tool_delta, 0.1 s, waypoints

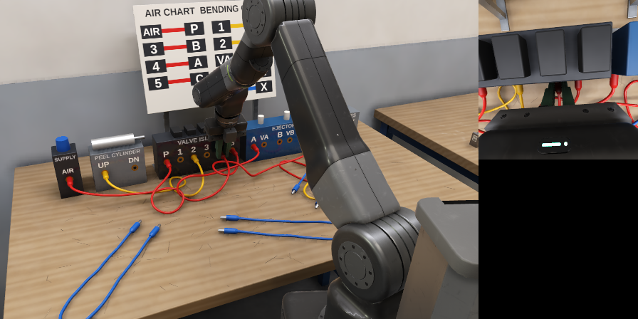R -41 578 1103, -11 96 24, 92 0 39, 12. Base. Camera 642, 1 48 88, 100 -2 0

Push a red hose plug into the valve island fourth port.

R509501502500501500488 B500500500
